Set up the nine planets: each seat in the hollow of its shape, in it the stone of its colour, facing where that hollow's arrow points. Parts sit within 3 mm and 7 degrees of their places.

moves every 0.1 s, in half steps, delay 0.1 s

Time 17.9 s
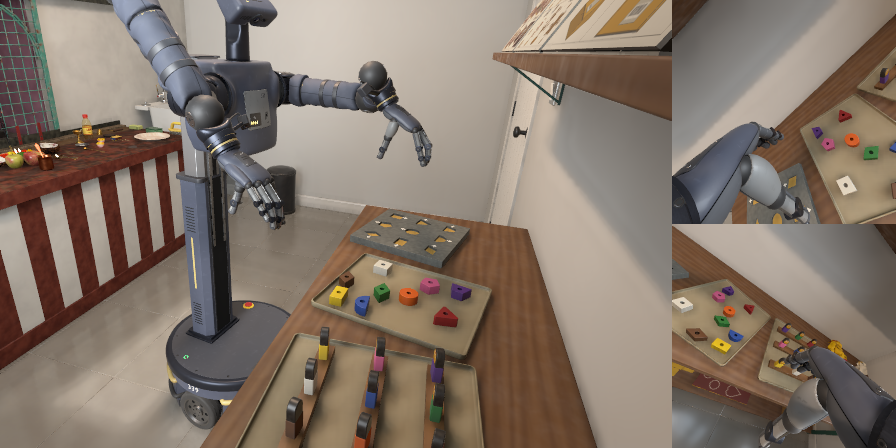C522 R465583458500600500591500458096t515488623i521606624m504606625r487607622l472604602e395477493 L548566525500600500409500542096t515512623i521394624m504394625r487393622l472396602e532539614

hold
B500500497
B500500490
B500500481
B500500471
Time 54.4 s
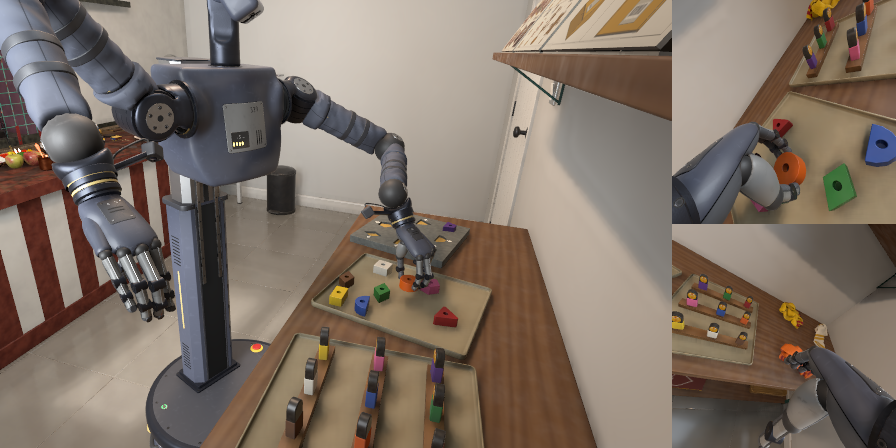C522 R437583382500600500578500437096t515488623i521606624m504606625r487607622l472604602e378477432 L556632488500600500435500576040t514483625i525429626m507427625r491460558l479460553e548572589

L516488587500460500500t505465489r499499499l500499498
L519490598500456500500e487472565
L519490600502456500500
L519490600502456500500r500499499
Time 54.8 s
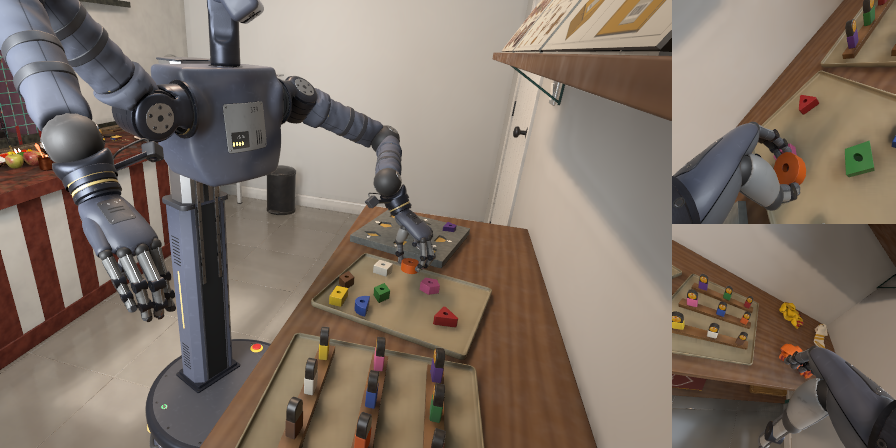C522 R438583382500600500578500437096t515488623i521606624m504606625r487607622l472604602e378477432 L559629505500600499418501557040t515483624i524428625m507428625r490459557l478458551e545568600

L517492599500456500500
L519498600500456500500
L519504600502456502500
L519506602502454502500
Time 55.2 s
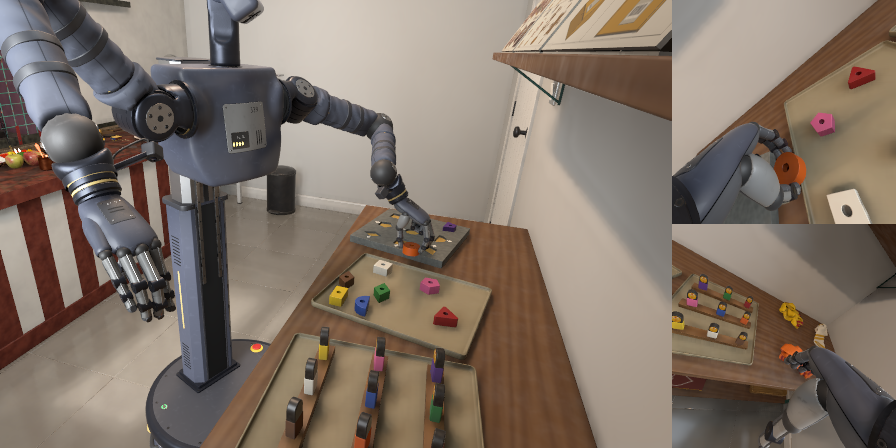C522 R437583382500600500578500437096t515488623i521606624m504606625r487607622l472604602e378477432 L564628530500600499403500522040t515483624i524428625m507428625r490458556l478458551e539559616

L519506600502454500500
L519508600502456500500
L519508600500456500500
L519508600500456500500
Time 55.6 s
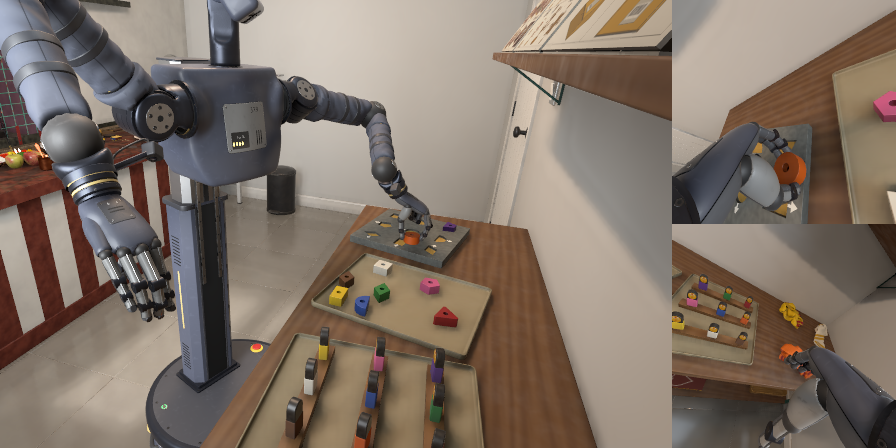C522 R438583382500600500578500437096t515488623i521606624m504606625r487607622l472604602e378477432 L568630552500600499401500488040t515483624i524428625m507428625r490458556l478458551e534550625

L517510599502456500500
L517508597502456500500
L517506594500458500500
L514502579500466500500
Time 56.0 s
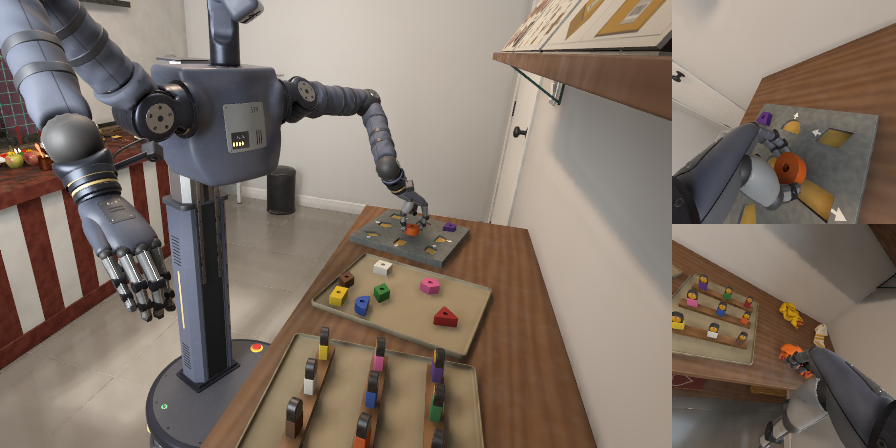C522 R438583382500600500578500437096t515488623i521606624m504606625r487607622l472604602e378477432 L572632574500600499411500455040t515483624i524428625m507428625r490458556l478458551e529542631

L512502561502474500500
L507508537502484500500
L503514516500492500500
L500512504
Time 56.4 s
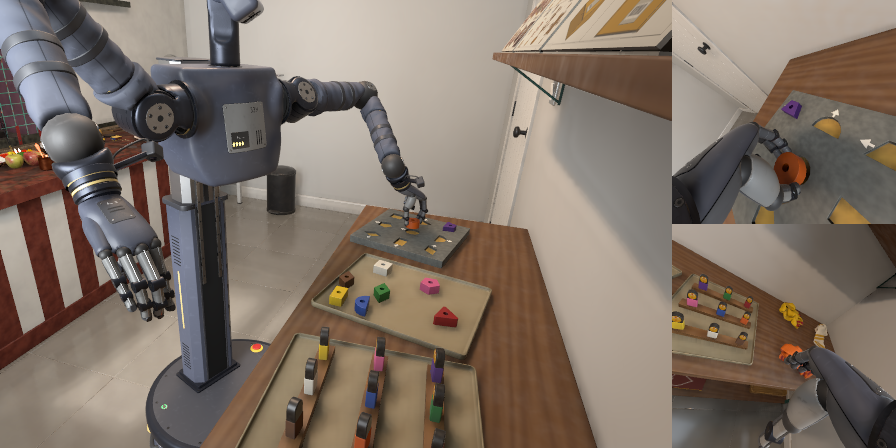C522 R437583382500600500578500437096t515488623i521606624m504606625r487607622l472604602e378477432 L574633586500600499420500441040t515483624i524428625m507428625r490458556l478458551e528539632

L498508500
hold
L500500500
hold
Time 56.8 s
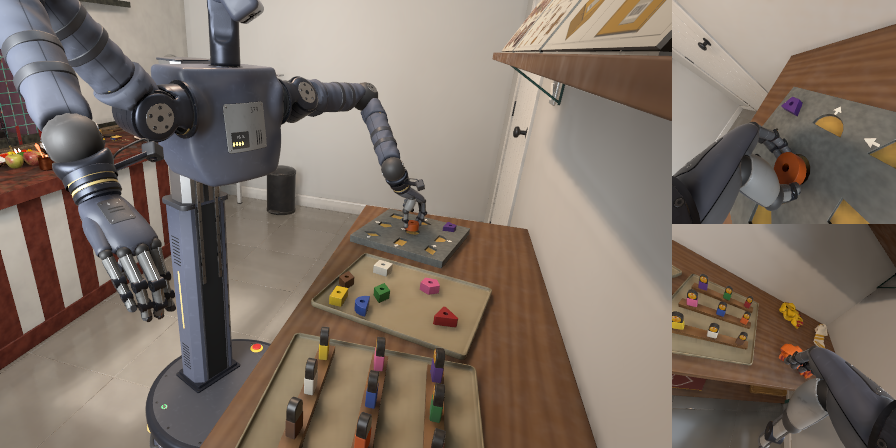C522 R438583382500600500578500437096t515488623i521606624m504606625r487607622l472604602e378477432 L574635586500600499420500440040t515483624i524428625m507428625r490458556l478458551e528540632

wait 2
L504502498
L506504498
L504506498
L502508498
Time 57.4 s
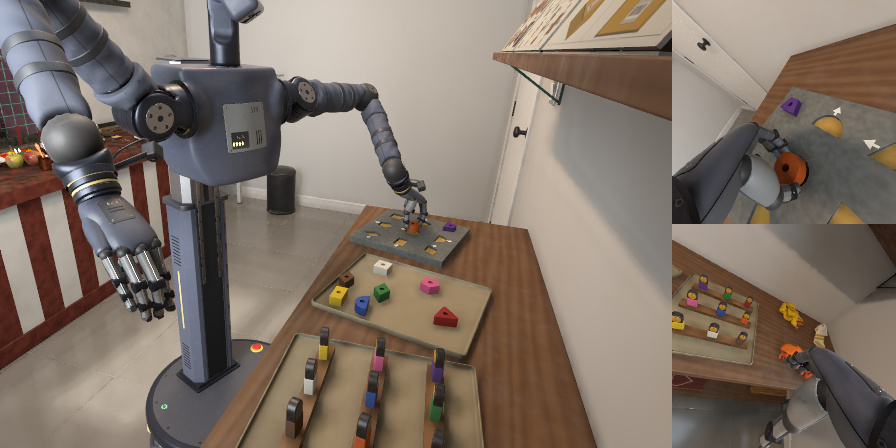C522 R438583382500600500578500437096t515488623i521606624m504606625r487607622l472604602e378477432 L575636586500600499420500440040t515483624i524428625m507428625r490458556l478458551e529541631

L500510498
L500508500
L500508500
L500508500
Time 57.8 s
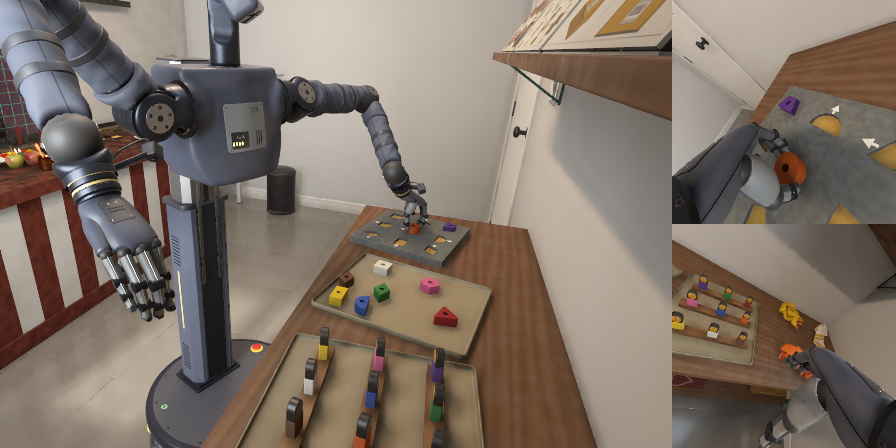C522 R438583382500600500578500437096t515488623i521606624m504606625r487607622l472604602e378477432 L575638586500600499420500440040t515483624i524428625m507427625r490458556l478458551e529542631

L500506500
L500504500
hold
hold
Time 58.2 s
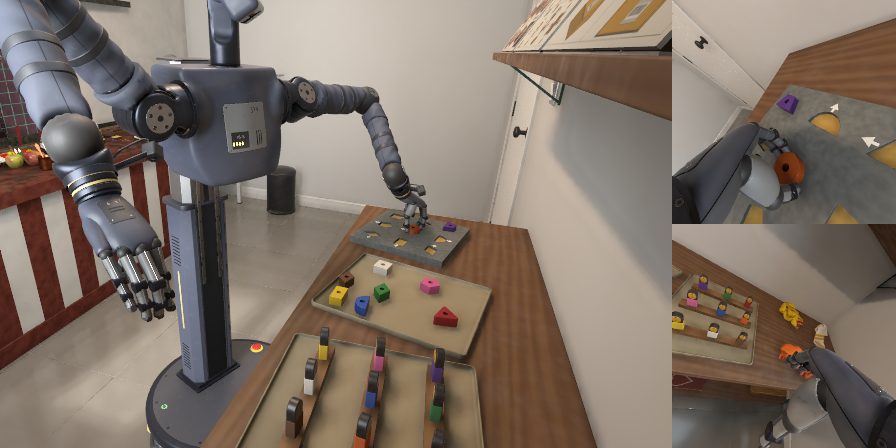C522 R438583382500600500578500437096t515488623i521606624m504606625r487607622l472604602e378477432 L575639586500600499420500440040t515483624i524428625m507428625r490458556l478458551e530543630

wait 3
Lt502482497i498510498m500508498
Lt500501500i500501500m500501500
L500498500t500501500i500498500m500499500
L500494500t500502500i500497500m500497500
L498486500t500502500i500496500m500496500
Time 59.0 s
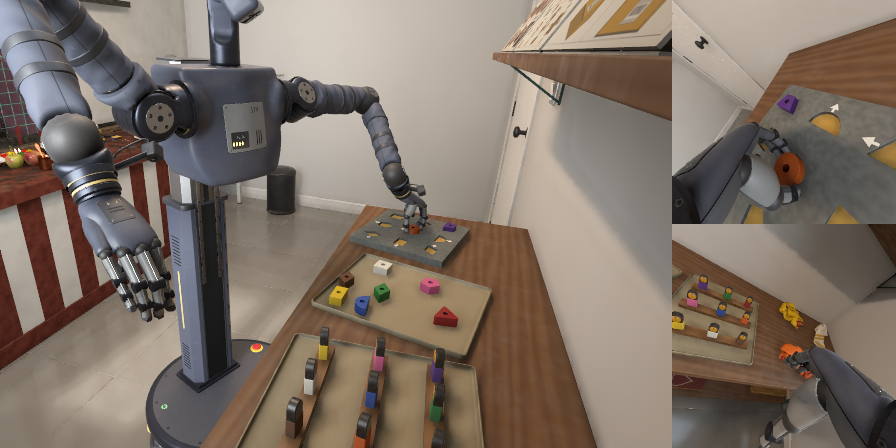C522 R438583382500600500578500437096t515488623i521606624m504606625r487607622l472604602e378477432 L575639586500600499420500440044t515486625i524426626m507426626r490458556l478458551e530543630

L498478500t500506500i500492500m500492500r500501502l500501501
L498470496t500508500i500489500m500490500r500503503l501503503
L495466488500502502500t500506500r500501506l501502505
L484474473502508502500t500502500r500501504
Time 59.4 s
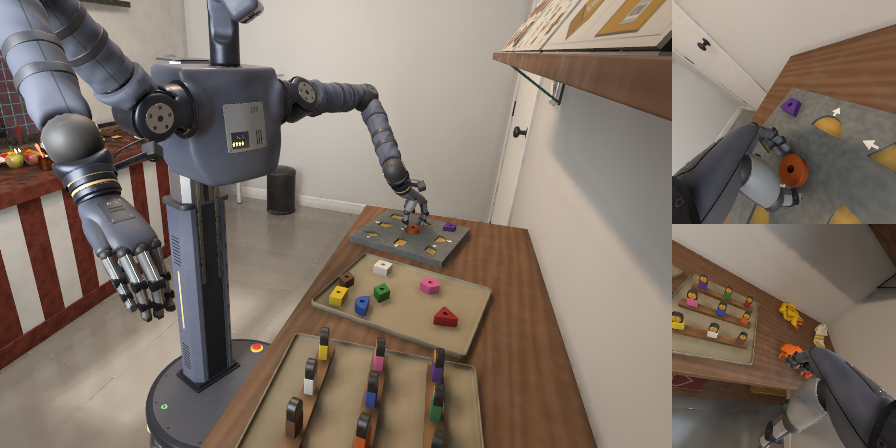C522 R437583382500600500578500437096t515488623i521606624m504606625r487607622l472604602e378477432 L575633585500600499420500440060t515492625i524417626m507417626r490460558l479460553e528540632

L471484454500514500500r500501503l500500502
L461490435500518500500r500500502l500500502
L452492420500522500500r500500502
L446496412500524500500r500500502l500500502
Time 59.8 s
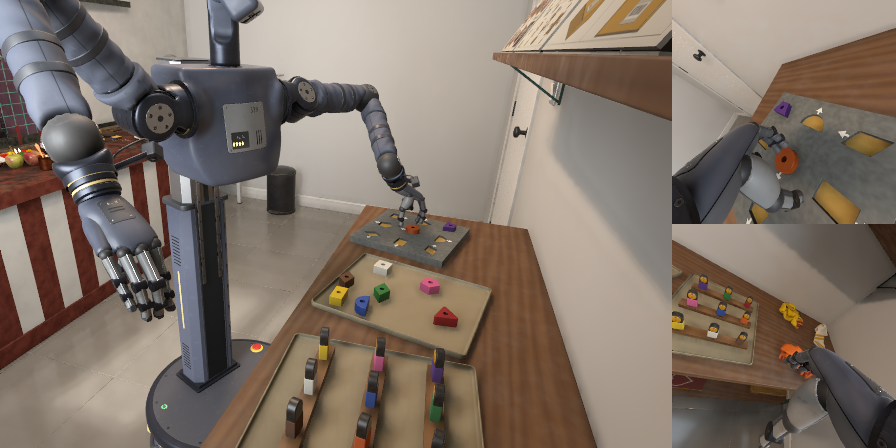C522 R437583382500600500578500437096t515488623i521606624m504606625r487607622l472604602e378477432 L569630575500600500415500448063t515493625i524414626m507415625r490461562l479461556e530542630

L446498412500522500500r500500502l500500502e527554464
L446500412500522500500r500500502e529556456
L446500412500524500500l501500502
L446502412500524502500r500499501
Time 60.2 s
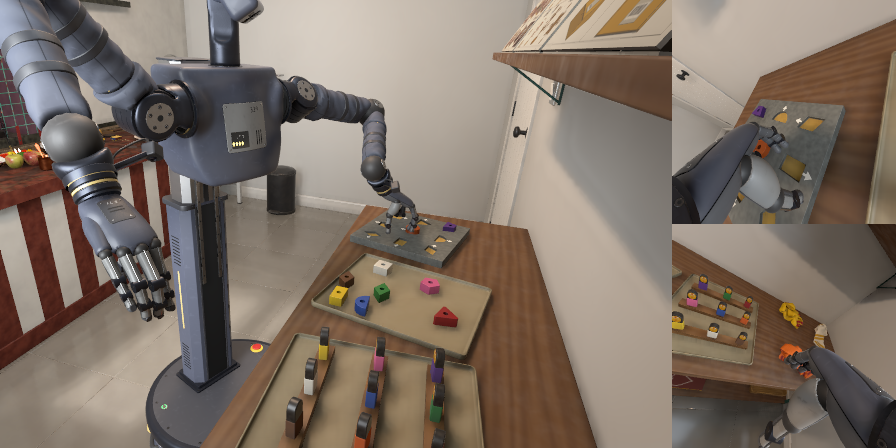C522 R438583382500600500578500437096t515488623i521606624m504606625r487607622l472604602e378477432 L556629553500600500406500466063t515493625i524414626m507415625r490460565l478461559e537557620

L446500412500524500500
L446500412500524500500
L446500412500524500500e518560423
L446502412500524500500e516554417
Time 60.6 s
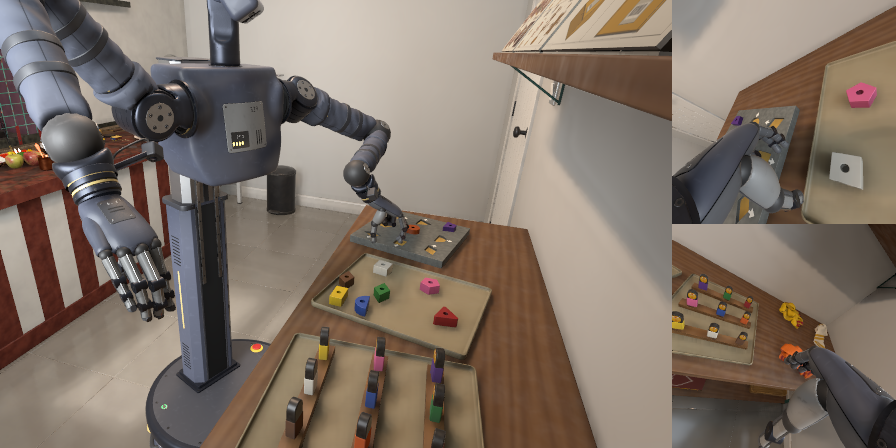C522 R437583382500600500578500437096t515488623i521606624m504606625r487607622l472604602e378477432 L545629536500600500402500482063t515493625i524414626m507415625r490460566l479461560e540569609

L446502412500524500500e510552413
L446504412500524502500e504550412
L446504412500524502500e501544410
L446508412500524500500e495538409
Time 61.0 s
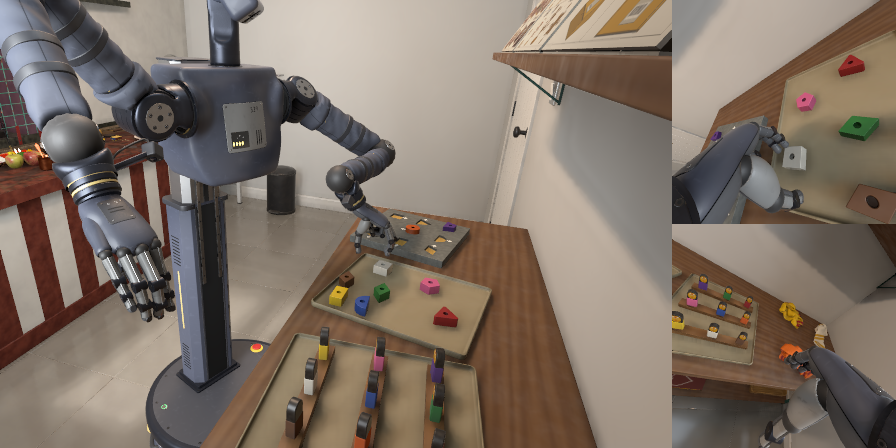C522 R438583382500600500578500437096t515488623i521606624m504606625r487607622l472604602e378477432 L533630517500600500400500500063t515493625i524414626m507415625r490460566l479461560e542581590

L446510412498524500500e491530409
L446510414498524500500e486526413
L446508414500522500500e484522413
L452508422500520500500
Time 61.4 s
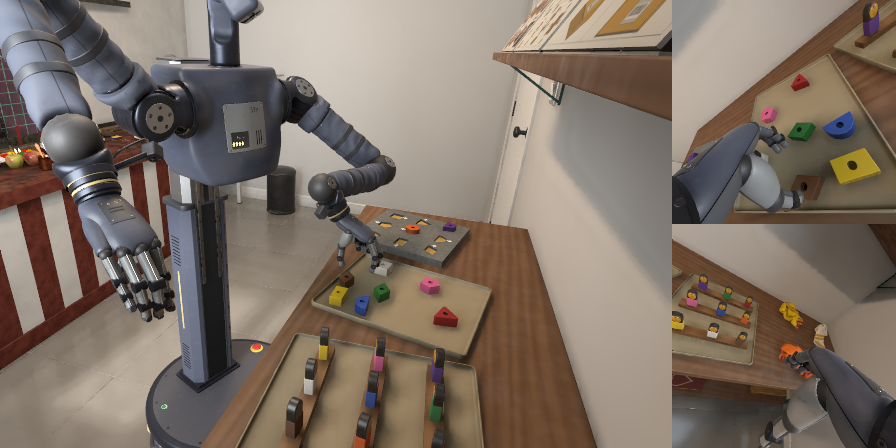C522 R437583382500600500578500437096t515488623i521606624m504606625r487607622l472604602e378477432 L520632495500600500402500521063t515493625i524414626m507415625r490460566l479461560e539589564

L459506433498518500500
L471504454498514502500
L482504473500508502500
L493504487500504500500
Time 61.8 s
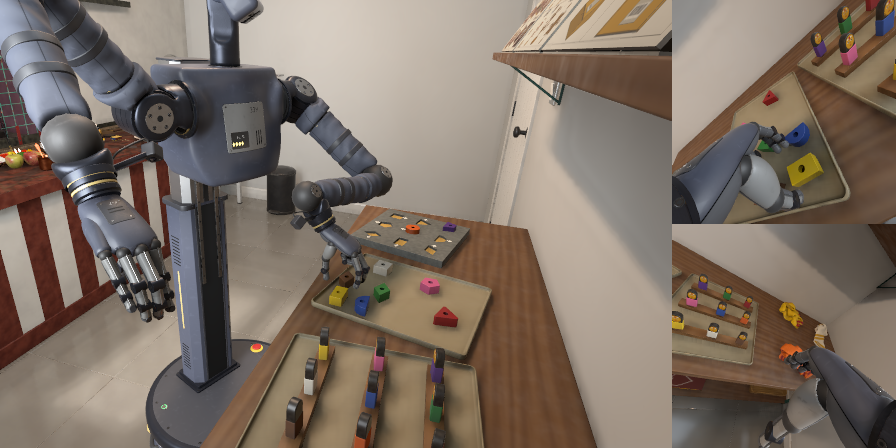C522 R437583382500600500578500437096t515488623i521606624m504606625r487607622l472604602e378477432 L512633482500600500405499532063t515493625i524414626m507415625r490460566l479461560e537591555

L498504498
hold
hold
hold
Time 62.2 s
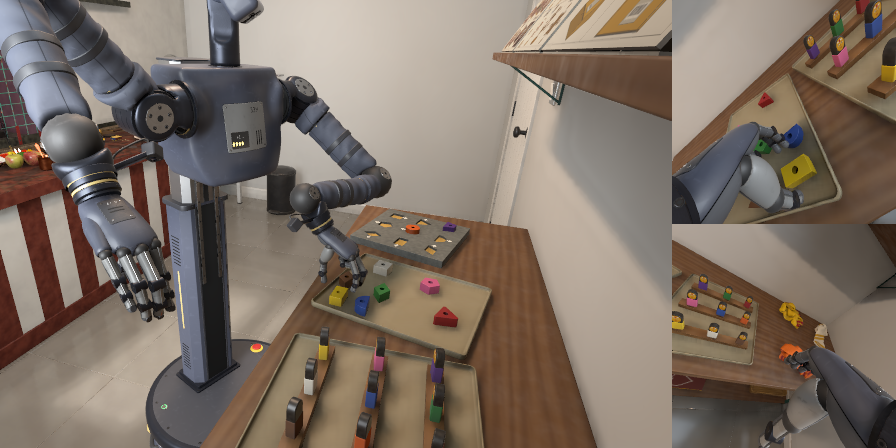C522 R437583382500600500578500437096t515488623i521606624m504606625r487607622l472604602e378477432 L511634481500600501406500533063t515493625i524414626m507415625r490460566l479461560e536591554

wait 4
L500504500t500496500i499504500m500505500
L500506500
L500506500t500496500i500504500m500505500
L500504500498500500500t500496500i500504500m500505500
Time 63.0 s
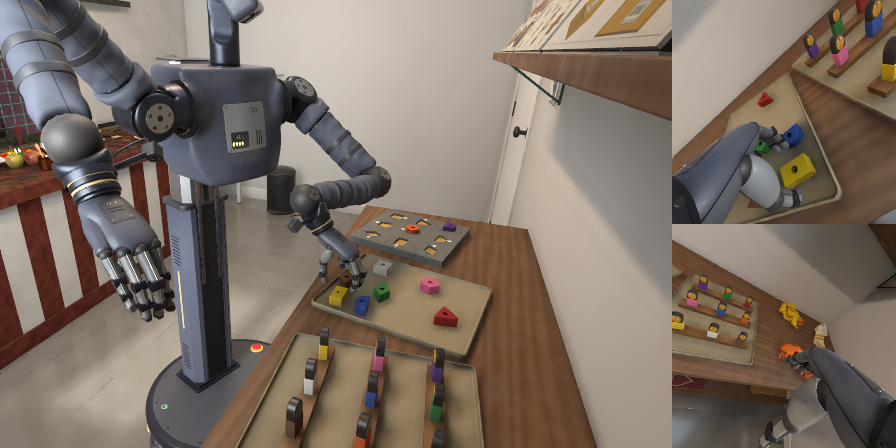C522 R437583382500600500578500437096t515488623i521606624m504606625r487607622l472604602e378477432 L511635481500600501406499533058t515490625i524417626m507418625r490460566l479461560e536592554

L500504500t500496500i500504500m500505500
L500506500t500496500i500505500m500505500
L500514502t500496500i500505500m500505500
L500522502t500496500i500506500m500505500e500502502
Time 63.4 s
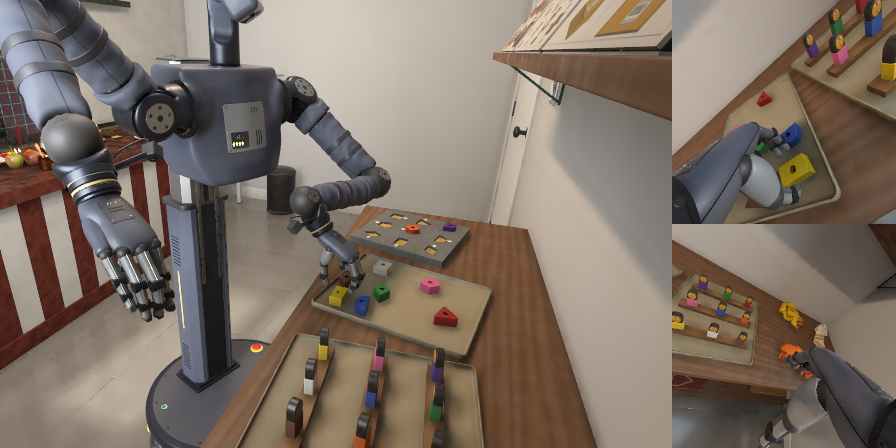C522 R437583382500600500578500437096t515488623i521606624m504606625r487607622l472604602e378477432 L511636481500600500406500533047t515485625i524422626m507425625r490460566l479461560e535592555

L500522500t500496500i500506500m500505500e500500502
L500518500t500496500i500506500m500505500
L500514500t500495500i500506500m500505500
L500508500t500495500i500506500m500501500
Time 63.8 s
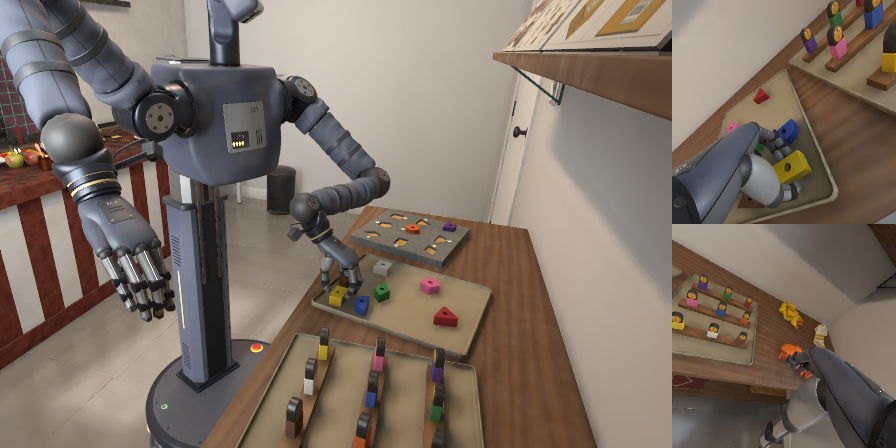C522 R437583382500600500578500437096t515488623i521606624m504606625r487607622l472604602e378477432 L511641481500600500406500533035t515481625i524430626m507430626r490460566l479461560e535593555

L500504500t500495500i500506500
Lt499495500i500502500
Lt500493499i499505499m499505499l500500499
Lt501480494i499511496m499511496r500500497l500500498
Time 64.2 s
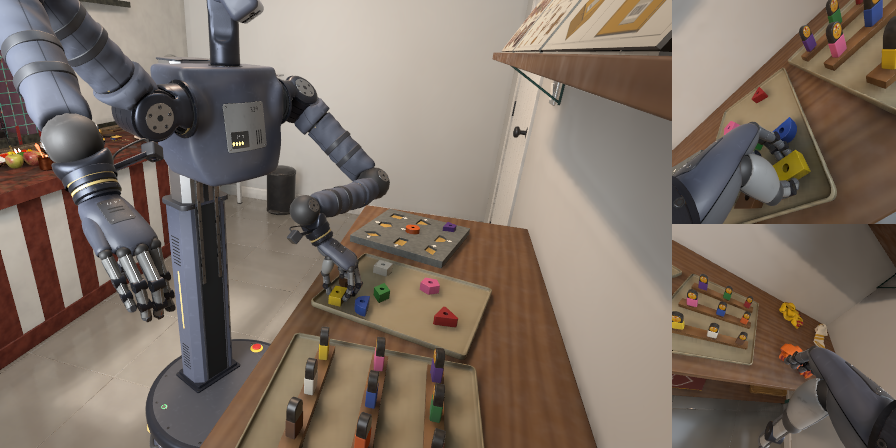C522 R437583382500600500578500437096t515488623i521606624m504606625r487607622l472604602e378477432 L511642481500600500406500533029t515477625i524433626m506432625r490460566l479461560e535593555

Lt503469489i498517494m499516494l500500497
Lt503467487i498518493m499515493r500500497
L500498502t504466487i497519494m499516494r500500497l501500497
L500488502r500500497
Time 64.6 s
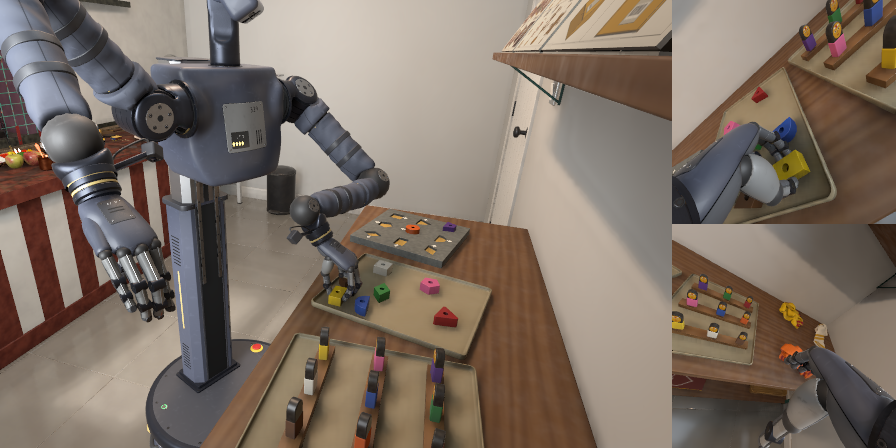C522 R437583382500600500578500437096t515488623i521606624m504606625r487607622l472604602e378477432 L511642481500600500406500533026t515475624i524434625m505434625r490460562l479461556e535593555

L500476502m500516494r500500497l501499498
L502462502r500500497l500500498
L505454508
L516458527500502500500t503467487i498520493r500499497l500500498
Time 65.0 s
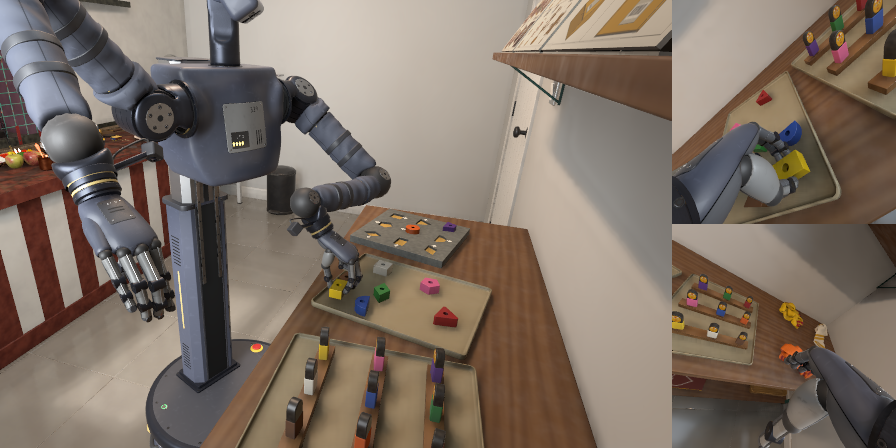C522 R437583382500600500578500437096t515488623i521606624m504606625r487607622l472604602e378477432 L512636481500600500406500533026t515475624i523434626m506434625r491460559l479460554e536592555

L527470546e529474546
L539482567500504500500e535466575
L550488582500506500500r499499499l500499499e533462601
L556488588500506500500e526454616
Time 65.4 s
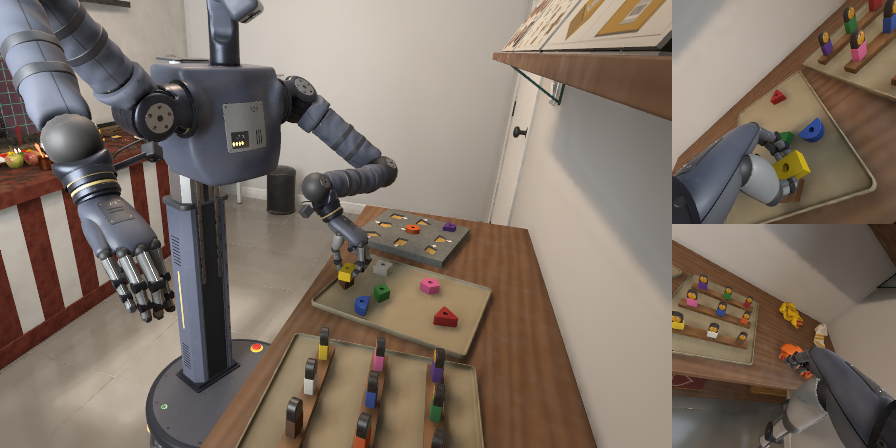C522 R438583382500600500578500437096t515488623i521606624m504606625r487607622l472604602e378477432 L520630496500600500407500536026t515475624i525435626m506434625r490459557l479460552e543584571

L556488590500506500500e515444621
L556490590502506500500t504467487r500499499l500499499e507434623
L556492588502508500500e495428622
L556494588500506500500e483422621
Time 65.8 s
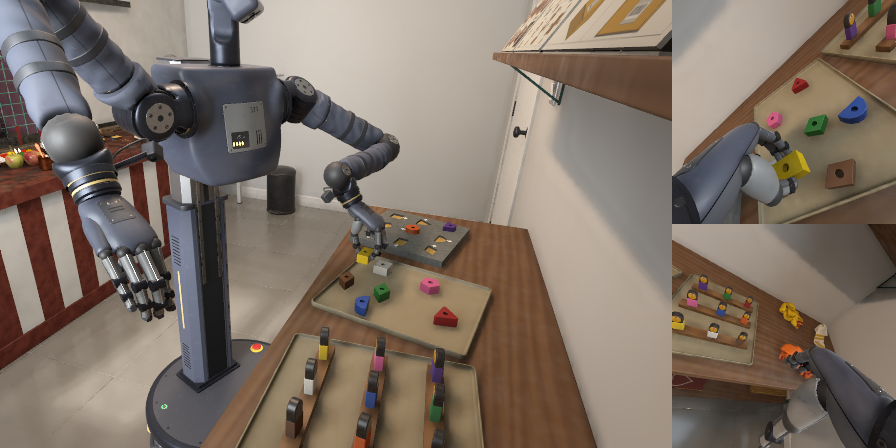C522 R438583382500600500578500437096t515488623i521606624m504606625r487607622l472604602e378477432 L533627515500600500409500541026t515475624i525435626m506434625r490458556l478459551e545570599

L556498590500506500500e471416616
L555504592500506500500
L553508592500506500500
L552512590500506500500
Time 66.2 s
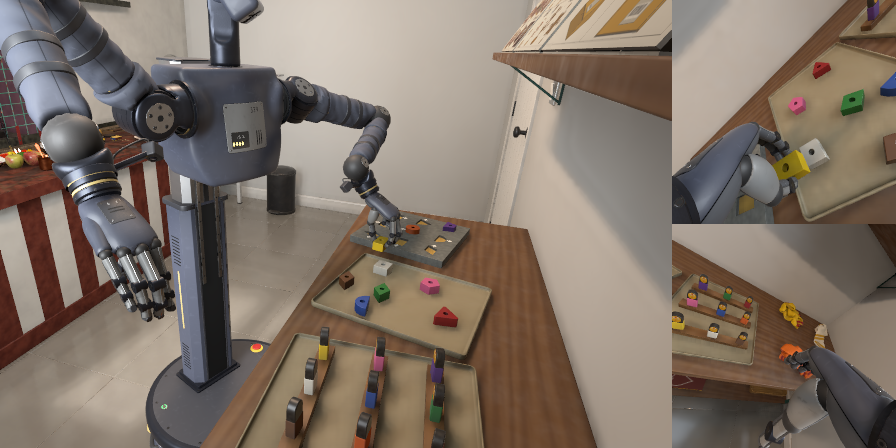C522 R438583382500600500578500437096t515488623i521606624m504606625r487607622l472604602e378477432 L545628536500600500411500545026t515475624i525435626m506434625r490458556l478458551e536552622

L552514590500506500500
L552514590500506500500
L552510586500506500500
L543506573498504500500t505467487r500499500
